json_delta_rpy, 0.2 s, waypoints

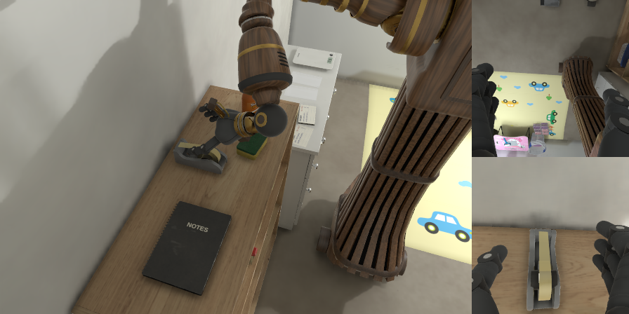R 405 -675 134, -12 -83 -54, -98 1 21, 107, tips 0 -63 145, 23 62 147, 0 62 147, -23 62 147. L 440 368 348, 1 1 -100, -1 -100 -1, 126, tips 0 76 145, 23 -74 147, 0 -74 147, -23 -74 147. Camera 983 -375 786, -61 -21 -76, -32 95 -1

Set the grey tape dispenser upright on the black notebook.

{"right": {"position": {"x": -1.2, "y": 4.7, "z": -35.0}, "rotation": {"roll": 3.9, "pitch": -0.2, "yaw": -0.6}, "grip": 0.71, "thumb": {"thumb_x": 0.0, "thumb_y": 13.0, "thumb_z": 0.0}, "index": {"index_x": 0.0, "index_y": -11.0, "index_z": 0.0}, "middle": {"middle_x": 0.0, "middle_y": -11.0, "middle_z": 0.0}, "ring": {"ring_x": 0.0, "ring_y": -11.0, "ring_z": 0.0}}, "left": {"position": {"x": 0.3, "y": 0.0, "z": 0.1}, "rotation": {"roll": -0.1, "pitch": 0.1, "yaw": 0.2}}}
